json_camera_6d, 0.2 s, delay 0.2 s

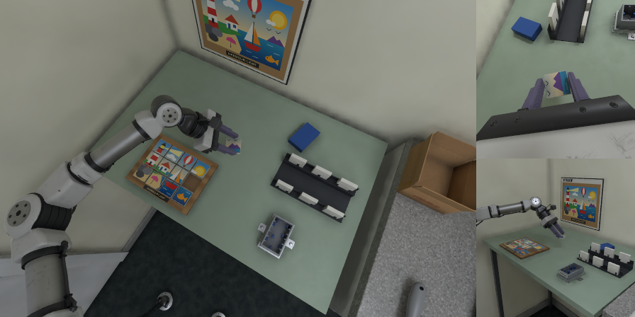R -16 -45 688, 70 31 64, -9 93 -36, 47. Base. Camera 1561, -1 -36 -93
{"arm": {"position": [-0.016, -0.045, 0.688], "rotation": [0.705, -0.193, -0.683, -0.091, 0.930, -0.357], "gripper": 0.047}, "base": [0.000, 0.000, 0.000]}

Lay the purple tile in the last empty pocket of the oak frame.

{"arm": {"position": [-0.106, 0.016, 0.675], "rotation": [0.661, -0.009, -0.751, -0.370, 0.866, -0.336], "gripper": 0.036}, "base": [0.000, 0.000, 0.000]}
